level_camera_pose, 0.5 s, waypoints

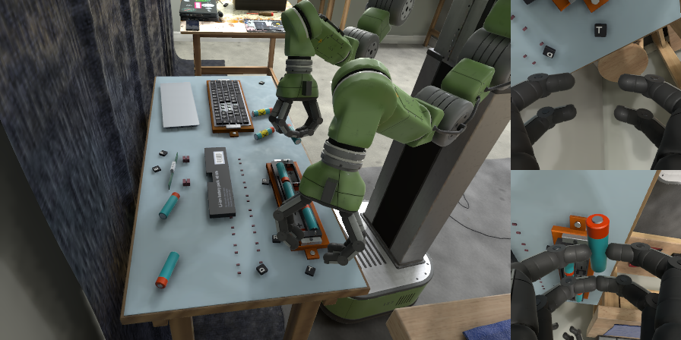R 126 448 675, 5 93 -36, 95 8 32, 12, tips 18 -11 130, 18 17 131, -18 6 129, -18 -6 129. L 119 435 332, -16 92 -35, 91 0 -42, 39, tips 19 28 131, 18 -28 131, -18 -28 131, -18 28 130. Base. Camera 522, 4 63 77, 100 -7 0
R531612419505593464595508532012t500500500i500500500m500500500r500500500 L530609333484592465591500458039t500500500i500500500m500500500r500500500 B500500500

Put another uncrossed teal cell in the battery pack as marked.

R532614388505595469598501519000t500509494i500486493m500488492r500512493 L530609333484593465591500459040
